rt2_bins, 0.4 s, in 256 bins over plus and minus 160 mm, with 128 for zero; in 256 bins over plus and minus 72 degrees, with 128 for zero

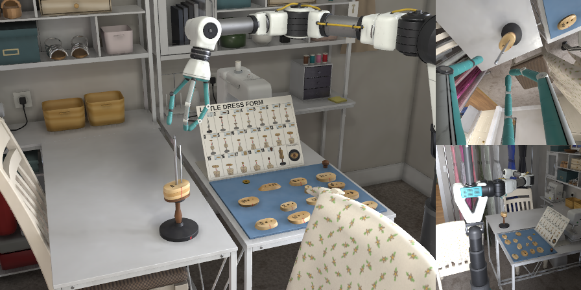R 656 -403 1137, 28 17 -95, -53 85 0, 47, tips 0 -72 199, 7 4 199, -8 4 199. Base. Camera 1037 1018 1698, -29 -87 -39, -95 32 -1

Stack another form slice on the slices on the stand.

0 42 117 120 125 132 168 187 128 128 128 128 128 128 128 128 128 128 128 128
